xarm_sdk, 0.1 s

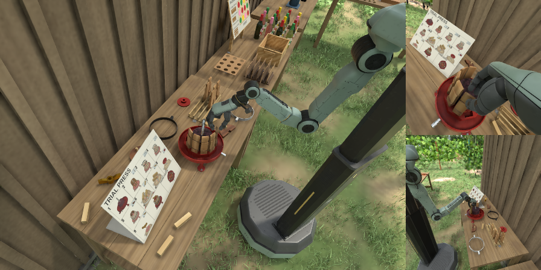R 368 447 220, -11 14 -98, 57 82 6, 22, tips 20 36 148, 30 76 150, 8 77 150, -14 48 79. Base. Camera -304 1028 1158, 53 -39 -75, -51 -85 8
arm.set_servo_cartesian([367.9, 447.2, 220.3, 176.7, -9.9, 145.8])
arm.set_gripper_position(161)
arm.move_thumb(19.7, 35.7, 148.3)
arm.move_index(30.4, 76.4, 149.6)
arm.move_middle(7.9, 76.7, 149.9)
arm.move_ring(-13.6, 48.4, 78.7)
base.move(0.0, 0.0, 0.0)

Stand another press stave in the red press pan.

arm.set_servo_cartesian([387.5, 434.8, 234.1, 176.8, -9.4, 144.3])
arm.set_gripper_position(160)
arm.move_thumb(19.6, 35.8, 148.2)
arm.move_middle(7.9, 77.2, 149.2)
arm.move_ring(-13.6, 48.0, 79.6)
